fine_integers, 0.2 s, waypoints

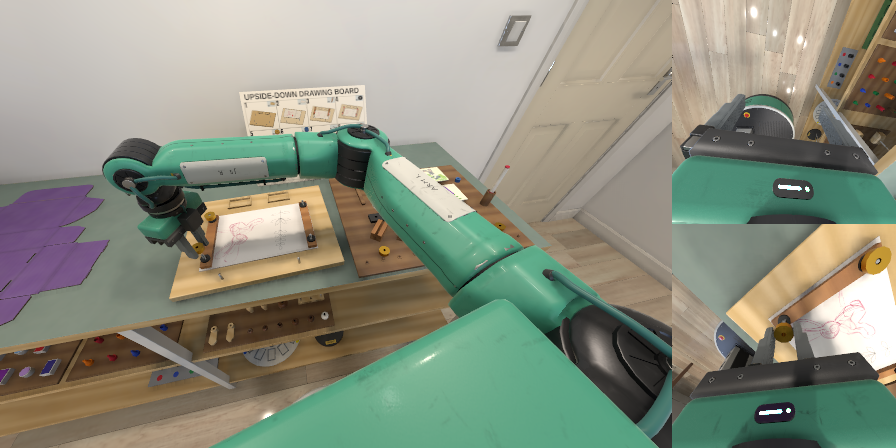R 544 136 81, 0 0 -100, 81 -58 0, 27. L 200 603 44, 0 -1 -100, 98 -19 0, 110. Base. Head -23 46. Camera 127 -29 485, 64 -28 -72, -39 -92 0
54396,13595,8144,27917,14354,-50,2745,19959,60280,4366,24141,19936,-141,11000,0,0,0,-4039,7972

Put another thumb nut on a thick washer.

54332,13548,7583,27917,14353,-52,3,19964,60288,4357,24153,19946,-128,11000,0,-4,-3,-4031,7972
